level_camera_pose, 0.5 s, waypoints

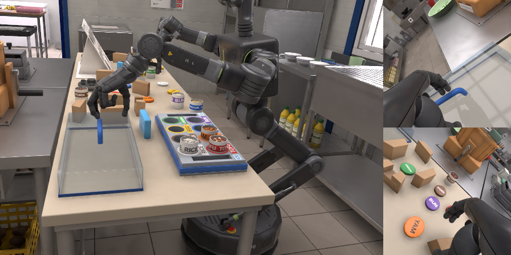R -160 334 1468, 0 100 0, -91 0 -41, 60, tips 15 9 125, 23 84 126, 6 84 126, -10 41 66, -22 39 60. L -204 334 903, 0 100 0, 96 0 29, 60, tips 16 -9 125, 24 -84 126, 7 -84 126, -10 -40 66, -21 -40 59. Base. Camera 457, 3 37 93, 100 -8 0
R460583617500600500409500459060t500500500i500500500m500500500r500500500l500500500 L449583476500600500596500529060t500500500i500500500m500500500r500500500l500500500 B500500500

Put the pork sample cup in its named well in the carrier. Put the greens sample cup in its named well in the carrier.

R460583617500600500409500459061t500499500r500500499 B506358389
